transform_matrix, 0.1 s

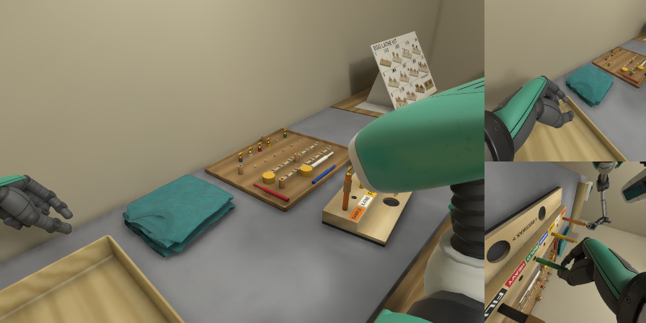R 419 -351 117, 87 14 -48, -17 99 -2, 0, tips 17 36 125, 16 57 126, 6 44 67, -10 42 60, -21 40 54. L 615 343 191, -19 -54 -82, -94 35 -1, 11, tips 15 -28 125, 15 -65 125, 6 -44 74, -10 -40 66, -22 -39 60. Base. Camera 121 386 489, 66 -57 -48, -68 -73 -7
right matrix: -0.471 -0.169 0.866 0.419 -0.102 0.985 0.137 -0.351 -0.876 -0.023 -0.481 0.117; gripper: 0.000; thumb: 0.017 0.036 0.125; index: 0.016 0.057 0.126; middle: 0.006 0.044 0.067; ring: -0.010 0.042 0.060; little: -0.021 0.040 0.054
left matrix: -0.288 -0.938 -0.194 0.615 -0.767 0.347 -0.539 0.343 0.573 -0.007 -0.820 0.191; gripper: 0.011; thumb: 0.015 -0.028 0.125; index: 0.015 -0.065 0.125; middle: 0.006 -0.044 0.074; ring: -0.010 -0.040 0.066; little: -0.022 -0.039 0.060
base: 0.000 0.000 0.000

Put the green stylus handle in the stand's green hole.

right matrix: -0.475 -0.170 0.863 0.418 -0.108 0.985 0.134 -0.351 -0.873 -0.030 -0.486 0.111; thumb: 0.017 0.042 0.124; index: 0.016 0.051 0.124
left matrix: -0.288 -0.938 -0.194 0.615 -0.767 0.347 -0.539 0.343 0.573 -0.006 -0.819 0.191; index: 0.015 -0.065 0.126; little: -0.021 -0.039 0.060
